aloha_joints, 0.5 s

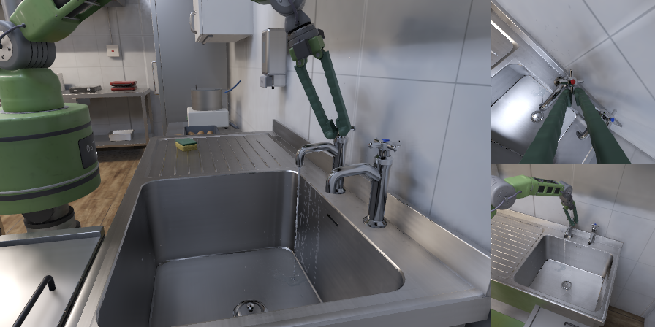R joints 23 57 55 2 44 -76, 871 -336 1080, 38 -13 -92, 71 -59 38, 7. Torso joints 100. Camera 516 -1018 1237, 17 93 -31, 98 -19 -1
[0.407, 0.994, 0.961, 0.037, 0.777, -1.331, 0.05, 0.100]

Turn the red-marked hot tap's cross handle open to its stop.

[0.407, 1.029, 0.891, 0.027, 0.793, -1.680, 0.00, 0.100]
